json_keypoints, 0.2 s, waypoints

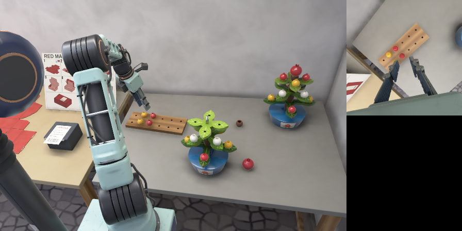R 579 136 167, 21 -14 -97, -55 -84 0, 37. Base. Camera -312 -261 890, 73 22 -64, 20 -97 -10
{"arm": {"points": [554.2, 153.2, 283.1, 594.7, 160.5, 166.7, 563.3, 112.4, 167.0]}, "base": [0.0, 0.0, 0.000]}

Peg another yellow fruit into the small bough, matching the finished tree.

{"arm": {"points": [570.4, 188.3, 254.1, 614.7, 187.3, 138.9, 575.9, 144.9, 138.7]}, "base": [-0.2, -0.1, 0.000]}
